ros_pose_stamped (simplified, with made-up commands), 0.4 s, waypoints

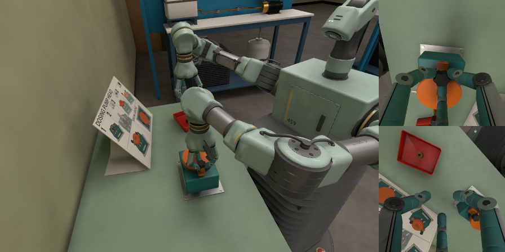R 330 -400 239, 0 0 -100, 14 99 0, 46, tips 0 -31 147, 27 15 147, -27 16 147. L 446 -103 146, 0 1 -100, 95 31 1, 22, tips 0 19 146, 17 -9 146, -17 -9 146. Base. Camera 679 316 669, -35 -72 -60, -88 48 -7
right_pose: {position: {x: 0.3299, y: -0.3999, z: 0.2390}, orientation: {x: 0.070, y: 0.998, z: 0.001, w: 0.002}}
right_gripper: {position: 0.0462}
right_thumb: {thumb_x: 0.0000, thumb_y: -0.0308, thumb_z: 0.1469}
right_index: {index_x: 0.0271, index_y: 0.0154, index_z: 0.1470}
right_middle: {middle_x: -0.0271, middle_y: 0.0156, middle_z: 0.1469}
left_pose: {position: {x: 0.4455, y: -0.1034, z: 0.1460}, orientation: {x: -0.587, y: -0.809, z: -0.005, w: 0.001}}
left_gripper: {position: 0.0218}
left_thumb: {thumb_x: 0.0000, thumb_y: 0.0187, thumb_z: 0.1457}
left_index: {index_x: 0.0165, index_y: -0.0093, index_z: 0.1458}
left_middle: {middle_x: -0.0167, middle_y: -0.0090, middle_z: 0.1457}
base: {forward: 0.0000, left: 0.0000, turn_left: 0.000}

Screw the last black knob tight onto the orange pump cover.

right_pose: {position: {x: 0.3302, y: -0.4000, z: 0.2388}, orientation: {x: 0.070, y: 0.998, z: 0.001, w: 0.002}}
right_gripper: {position: 0.0456}
right_thumb: {thumb_x: 0.0000, thumb_y: -0.0302, thumb_z: 0.1462}
right_index: {index_x: 0.0270, index_y: 0.0154, index_z: 0.1471}
right_middle: {middle_x: -0.0270, middle_y: 0.0155, middle_z: 0.1470}
left_pose: {position: {x: 0.4459, y: -0.1026, z: 0.1447}, orientation: {x: -0.918, y: -0.396, z: -0.002, w: 0.000}}
left_gripper: {position: 0.0073}
left_thumb: {thumb_x: 0.0000, thumb_y: 0.0074, thumb_z: 0.1404}
left_index: {index_x: 0.0031, index_y: -0.0002, index_z: 0.1385}
left_middle: {middle_x: -0.0024, middle_y: -0.0011, middle_z: 0.1380}
base: {forward: 0.0000, left: 0.0002, turn_left: 0.000}
